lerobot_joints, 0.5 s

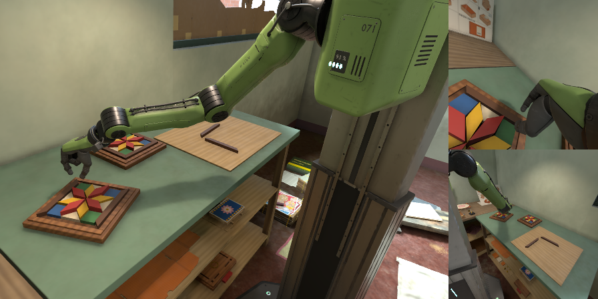R joints 13 34 72 -54 50, 538 -518 73, 10 -12 -99, 65 -74 15, 11, tips 15 28 124, 16 65 126, 7 43 74, -10 40 66. Torso joints 827. Base. Camera 664 297 572, -57 -68 -47, -79 61 9
{"j1.pos": 13.3, "j2.pos": 34.4, "j3.pos": 71.7, "j4.pos": -54.2, "j5.pos": 50.0, "grip.pos": 12, "thumb_x.pos": 15.4, "thumb_y.pos": 28.0, "thumb_z.pos": 124.0, "index_x.pos": 15.6, "index_y.pos": 65.4, "index_z.pos": 125.6, "middle_x.pos": 6.5, "middle_y.pos": 43.4, "middle_z.pos": 73.9, "ring_x.pos": -9.8, "ring_y.pos": 40.0, "ring_z.pos": 66.0, "t1.pos": 827.3, "forward.pos": 0.0, "left.pos": 0.0, "turn_left.pos": 0.0}

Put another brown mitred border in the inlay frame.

{"j1.pos": -21.7, "j2.pos": 56.8, "j3.pos": 83.1, "j4.pos": -29.9, "j5.pos": 81.0, "grip.pos": 12, "thumb_x.pos": 15.4, "thumb_y.pos": 27.7, "thumb_z.pos": 124.1, "index_x.pos": 15.5, "index_y.pos": 64.9, "index_z.pos": 125.6, "middle_x.pos": 6.4, "middle_y.pos": 43.4, "middle_z.pos": 73.7, "ring_x.pos": -9.8, "ring_y.pos": 40.0, "ring_z.pos": 66.1, "t1.pos": 827.4, "forward.pos": 0.0, "left.pos": 0.0, "turn_left.pos": 0.0}
